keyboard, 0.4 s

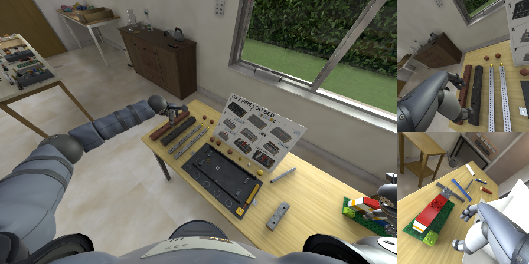R 710 656 59, 2 100 -1, 80 -2 -60, 55, tips 15 12 124, 23 82 125, 7 81 125, -10 40 63, -22 40 58. L -131 549 518, 0 100 0, -11 0 -99, 54, tips 15 -12 124, 24 -81 126, 6 -81 125, -10 -40 66, -21 -39 60. Base. Head 0 52. Camera 767, 0 78 62, 100 0 0

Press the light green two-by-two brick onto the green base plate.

R> r37 s46 ring 0 0 3 little 1 0 1
